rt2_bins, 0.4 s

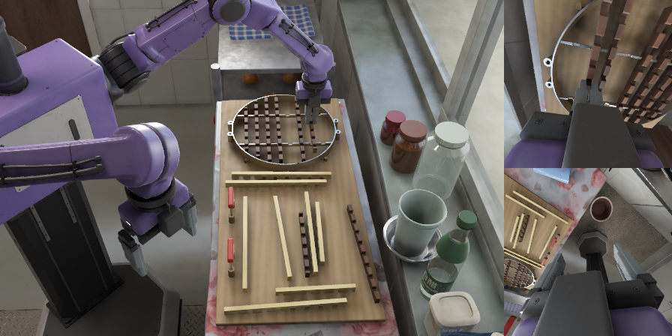R 539 -18 391, 0 0 -100, 0 -100 0, 94. L 306 685 73, 0 1 -100, -71 -70 -1, 9. Base. Camera 971 -264 1074, -48 50 -73, 73 68 -1

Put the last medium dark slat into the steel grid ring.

0 127 130 128 128 128 128 0 127 129 127 128 128 128 255 128 128 128
